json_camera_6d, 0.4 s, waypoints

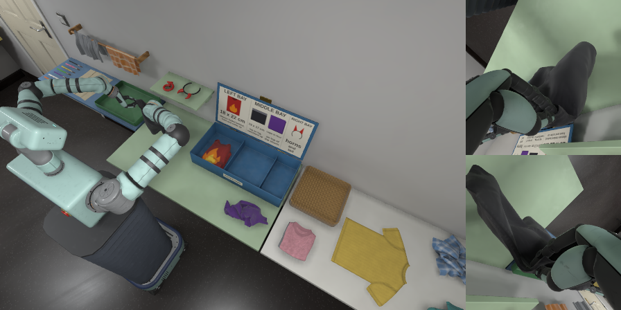R -386 -227 1358, 21 -47 86, -71 53 46, 0, tips 9 41 100, 19 45 104, 4 51 105. L -539 -301 1407, 65 -26 72, -18 -97 -19, 0, tips 12 -38 102, 18 -45 106, 4 -43 105. Base. Camera 1385, 1 -56 -83
{"right": {"position": [-0.386, -0.227, 1.358], "rotation": [0.674, 0.706, 0.218, -0.708, 0.533, 0.463], "gripper": 0.000, "thumb": [0.009, 0.041, 0.100], "index": [0.019, 0.045, 0.104], "middle": [0.004, 0.051, 0.105]}, "left": {"position": [-0.539, -0.301, 1.407], "rotation": [-0.739, 0.005, 0.673, -0.176, -0.967, -0.186], "gripper": 0.000, "thumb": [0.012, -0.038, 0.102], "index": [0.018, -0.045, 0.106], "middle": [0.004, -0.043, 0.105]}, "base": [0.000, 0.000, 0.000]}

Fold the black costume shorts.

{"right": {"position": [-0.386, -0.227, 1.358], "rotation": [0.674, 0.706, 0.218, -0.708, 0.533, 0.463], "gripper": 0.000, "thumb": [0.016, 0.060, 0.090], "index": [0.016, 0.028, 0.095], "middle": [0.004, 0.041, 0.100]}, "left": {"position": [-0.539, -0.301, 1.407], "rotation": [-0.739, 0.006, 0.673, -0.176, -0.967, -0.185], "gripper": 0.000, "thumb": [0.017, -0.062, 0.088], "index": [0.016, -0.023, 0.094], "middle": [0.004, -0.035, 0.100]}, "base": [0.000, 0.000, 0.000]}
